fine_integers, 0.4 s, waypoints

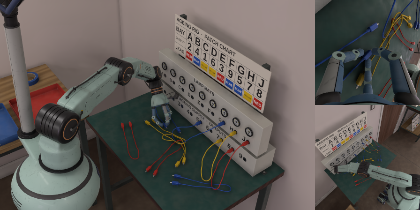R 558 136 778, -12 -62 -77, -93 -20 31, 23, tips 0 -18 145, 18 10 146, -16 11 146. Base. Camera -317 -1074 2090, 44 64 -63, 82 -57 0
55760,13641,77841,20191,-14666,3765,2295,0,-1836,14475,1770,989,14641,-1628,1123,14592,0,0,0

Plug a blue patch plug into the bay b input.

55554,13402,77073,20168,-14615,3691,1414,0,-1534,14643,1217,708,14649,-1218,679,14640,-6,-6,-2
